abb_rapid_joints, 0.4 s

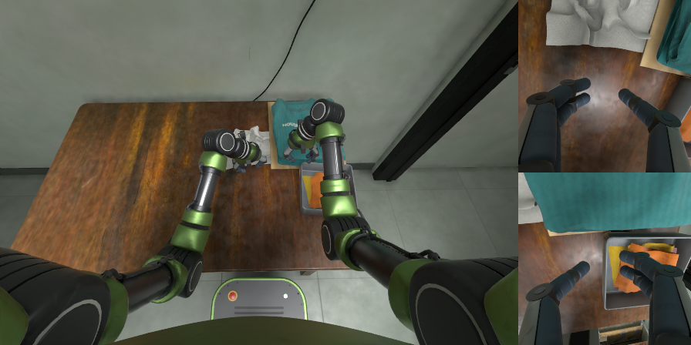R joints -3 20 89 34 -107 101, 580 -155 122, 0 -13 -99, 5 -99 13, 40, tips 0 -29 145, 12 28 147, -12 28 147. L joints -15 9 100 36 -82 113, 553 32 112, 19 -4 -98, 14 -99 7, 38, tips 0 28 146, 12 -27 147, -12 -27 147. Torso joints 620. Base. Head 0 60. Camera 101 0 859, 50 0 -87, 0 -100 0
T_ROB_R: MoveAbsJ [-2.9,20.4,89.5,33.9,-106.8,100.8], vmax, fine, tool0;
T_ROB_R: g_MoveTo 39.9;
T_ROB_R: Set_thumb [0.0,-29.1,145.3];
T_ROB_R: Set_index [11.5,27.8,146.7];
T_ROB_R: Set_middle [-11.5,28.1,146.6];
T_ROB_L: MoveAbsJ [-14.6,9.4,100.1,36.5,-82.3,112.9], vmax, fine, tool0;
T_ROB_L: g_MoveTo 37.7;
T_ROB_L: Set_thumb [0.0,27.9,145.9];
T_ROB_L: Set_index [11.5,-27.0,146.6];
T_ROB_L: Set_middle [-11.5,-27.0,147.0];
Set_torso [620.2];
Set_base [0.0,0.0,0.0];
Set_head [0.0,60.1];

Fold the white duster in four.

T_ROB_R: MoveAbsJ [-5.9,20.3,88.5,35.8,-103.7,101.2], vmax, fine, tool0;
T_ROB_R: g_MoveTo 40.0;
T_ROB_R: Set_thumb [0.0,-29.2,145.2];
T_ROB_R: Set_index [11.5,27.9,146.7];
T_ROB_R: Set_middle [-11.5,28.2,146.5];
T_ROB_L: MoveAbsJ [-7.3,15.2,90.4,37.4,-85.9,110.9], vmax, fine, tool0;
T_ROB_L: Set_thumb [0.0,27.5,145.7];
T_ROB_L: Set_index [11.5,-27.1,146.5];
T_ROB_L: Set_middle [-11.5,-27.1,146.9];
Set_base [0.1,0.2,0.0];
Set_head [0.1,60.1];
